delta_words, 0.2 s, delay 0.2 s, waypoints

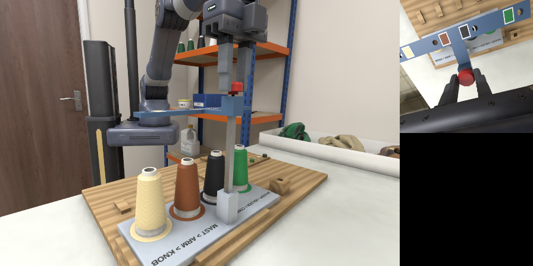R 59 -14 348, 0 100 0, 78 0 63, 31. Base. Camera 284, 0 21 98, 100 -2 0

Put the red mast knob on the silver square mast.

R right 0 tipaway 0 open 10 B501500500
